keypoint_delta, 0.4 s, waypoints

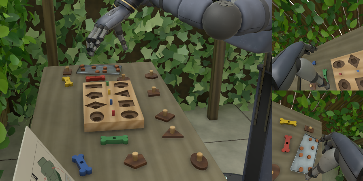R -127 424 1557, 6 100 -4, -98 7 20, 72, tips 15 -12 123, 15 105 124, 6 44 75, -10 40 66, -21 39 60. L -87 322 1058, 0 100 0, 92 0 40, 96, tips 15 12 123, 21 -106 124, 4 -106 125, -13 -107 122, -28 -104 102. Base. Camera 594, 0 40 92, 100 -1 0

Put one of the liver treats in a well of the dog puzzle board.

R490561490482506495490494524t500500500i500500501m500500500r500500500l500500500 L500500500 B500500500
